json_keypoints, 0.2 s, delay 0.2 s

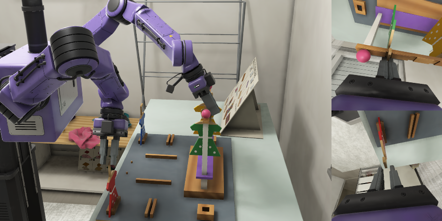R 292 -196 190, -4 -50 -86, 100 -8 0, 20. L 609 -50 295, 50 -4 -87, 9 100 0, 5. Base. Camera 521 -1157 740, -5 93 -37, 100 5 -1
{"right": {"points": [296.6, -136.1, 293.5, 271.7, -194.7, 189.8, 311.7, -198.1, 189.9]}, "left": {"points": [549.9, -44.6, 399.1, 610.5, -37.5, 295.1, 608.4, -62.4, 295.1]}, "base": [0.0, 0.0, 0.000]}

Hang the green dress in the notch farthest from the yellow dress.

{"right": {"points": [295.1, -143.6, 280.3, 270.2, -202.2, 176.6, 310.2, -205.6, 176.7]}, "left": {"points": [549.7, -45.1, 397.2, 611.0, -29.5, 293.1, 607.4, -71.4, 293.2]}, "base": [0.1, 0.0, 0.000]}
